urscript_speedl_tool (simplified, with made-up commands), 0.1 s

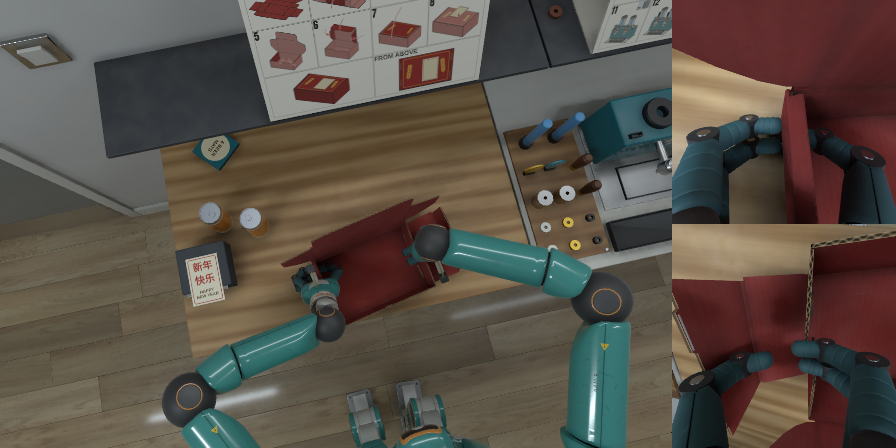R 224 1119 144, 17 98 8, -91 19 -37, 21, tips 0 -19 129, 12 15 129, -12 23 134. L -56 1177 101, -16 81 57, 95 -2 30, 7, tips 0 15 128, 12 -9 127, -12 -9 128. Base. Camera 1193, 0 98 18, 100 0 0

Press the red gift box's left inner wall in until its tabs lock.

right: speedl(in_tool([0.000, 0.000, 0.000, 0.00, 0.00, 0.00]), a=5)
right: rq_move(203)
right: set_thumb([0.000, 0.000, 0.000])
right: set_index([0.000, 0.000, 0.000])
right: set_middle([0.000, -0.013, -0.002])
left: speedl(in_tool([0.000, 0.000, 0.000, 0.00, 0.00, 0.00]), a=5)
left: rq_move(248)
left: set_thumb([0.000, 0.000, 0.000])
left: set_index([0.000, 0.000, 0.000])
left: set_middle([0.000, 0.000, 0.000])
set_base([0.000, 0.000, 0.00])
